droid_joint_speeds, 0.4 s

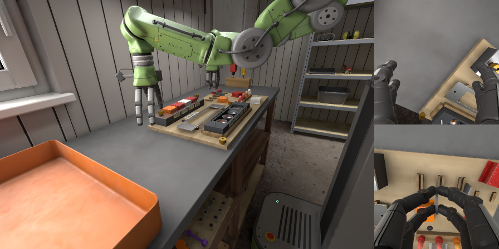R joints -9 11 50 38 138 121 -129, 582 -121 943, 1 0 -100, 10 -99 0, 0, tips 18 -6 146, 18 8 146, -18 7 146, -18 -7 146. L joints 26 34 -1 77 123 144 -141, 547 426 968, 0 0 -100, 53 -85 0, 126, tips 18 74 147, 18 -74 147, -18 -74 147, -18 74 147. Torso joints 818. Base. Camera 144 801 1152, 52 -75 -40, -83 -55 -6

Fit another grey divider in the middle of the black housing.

[-0.44, -0.46, 0.27, 0.33, -0.13, 0.22, 0.37, 1.00, 0.000, 0.000, 0.000, 0.000, 0.000, 0.000, 0.000, 0.000, 0.000, 0.000, 0.000, 0.000, 0.00, 0.01, 0.00, -0.01, 0.00, -0.01, 0.01, 0.00, 0.000, 0.000, 0.000, 0.000, 0.000, 0.000, 0.000, 0.000, 0.000, 0.000, 0.000, 0.000, 0.000, 0.000, 0.000, 0.000]
